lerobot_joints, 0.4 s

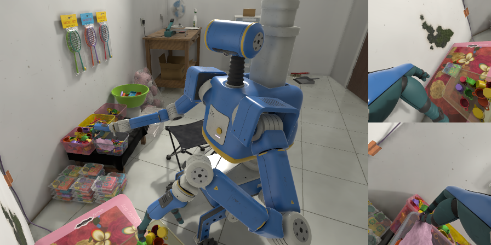R joints 9 44 -5 74 -23 -25 72, 648 -575 110, 54 -29 -79, 69 -38 62, 0, tips 15 37 125, 17 51 125, 6 45 63. L joints 12 51 7 130 47 -97 29, 484 321 284, 0 0 -100, -100 0 0, 96, tips 15 12 123, 21 -106 124, 4 -106 125. Torso joints 118. Base. Camera 593 735 867, -34 -81 -48, -92 39 0
{"right_j1.pos": 9.3, "right_j2.pos": 44.0, "right_j3.pos": -4.9, "right_j4.pos": 73.9, "right_j5.pos": -22.9, "right_j6.pos": -24.6, "right_j7.pos": 72.1, "right_grip.pos": 0, "right_thumb_x.pos": 14.9, "right_thumb_y.pos": 37.0, "right_thumb_z.pos": 125.1, "right_index_x.pos": 16.7, "right_index_y.pos": 50.6, "right_index_z.pos": 125.3, "right_middle_x.pos": 6.3, "right_middle_y.pos": 44.8, "right_middle_z.pos": 62.9, "left_j1.pos": 11.9, "left_j2.pos": 50.6, "left_j3.pos": 7.4, "left_j4.pos": 130.2, "left_j5.pos": 47.1, "left_j6.pos": -97.2, "left_j7.pos": 28.9, "left_grip.pos": 100, "left_thumb_x.pos": 15.1, "left_thumb_y.pos": 11.9, "left_thumb_z.pos": 123.1, "left_index_x.pos": 21.2, "left_index_y.pos": -105.6, "left_index_z.pos": 124.3, "left_middle_x.pos": 4.1, "left_middle_y.pos": -106.2, "left_middle_z.pos": 125.3, "t1.pos": 118.2, "forward.pos": 0.0, "left.pos": 0.0, "turn_left.pos": 0.0}

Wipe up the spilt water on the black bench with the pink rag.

{"right_j1.pos": 9.3, "right_j2.pos": 43.9, "right_j3.pos": -4.8, "right_j4.pos": 73.8, "right_j5.pos": -23.0, "right_j6.pos": -24.5, "right_j7.pos": 72.2, "right_grip.pos": 0, "right_thumb_x.pos": 16.9, "right_thumb_y.pos": 52.9, "right_thumb_z.pos": 120.1, "right_index_x.pos": 19.9, "right_index_y.pos": 33.7, "right_index_z.pos": 118.1, "right_middle_x.pos": 6.3, "right_middle_y.pos": 44.5, "right_middle_z.pos": 63.4, "left_j1.pos": 11.9, "left_j2.pos": 50.6, "left_j3.pos": 7.4, "left_j4.pos": 130.2, "left_j5.pos": 47.1, "left_j6.pos": -97.2, "left_j7.pos": 28.9, "left_grip.pos": 100, "left_thumb_x.pos": 15.1, "left_thumb_y.pos": 11.9, "left_thumb_z.pos": 123.1, "left_index_x.pos": 21.2, "left_index_y.pos": -105.6, "left_index_z.pos": 124.3, "left_middle_x.pos": 4.1, "left_middle_y.pos": -106.2, "left_middle_z.pos": 125.3, "t1.pos": 118.2, "forward.pos": 0.0, "left.pos": 0.0, "turn_left.pos": 0.0}
